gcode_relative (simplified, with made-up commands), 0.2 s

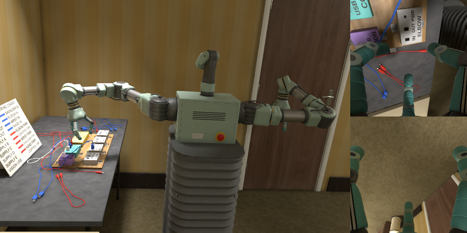R 231 -474 274, 0 0 -100, 100 0 0, 142, tips 0 -82 147, 71 41 147, -71 41 147. L 208 613 177, -3 -27 -96, 43 -87 23, 70, tips 0 43 145, 37 -22 145, -37 -22 145. Base. Camera -1247 273 719, 96 -10 -27, -8 -99 7

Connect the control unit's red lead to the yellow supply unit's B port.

T2 G91 G1 X-41.3 Y-26.7 Z-0.6 A-3.6 B-2.2 C-7.2 S69.8
